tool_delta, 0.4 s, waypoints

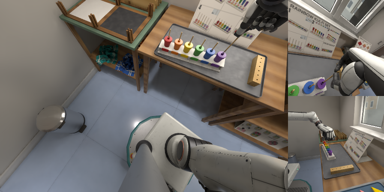R 436 333 427, 9 99 4, 88 -10 46, 0, tips 24 55 155, 26 77 157, 9 62 96, -14 58 85, -31 57 77. Base. Camera 550, 0 93 37, 100 0 0

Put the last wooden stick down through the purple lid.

R500500512500500500500t500503499i500498499m500500500r500500500l501500500 B500500500
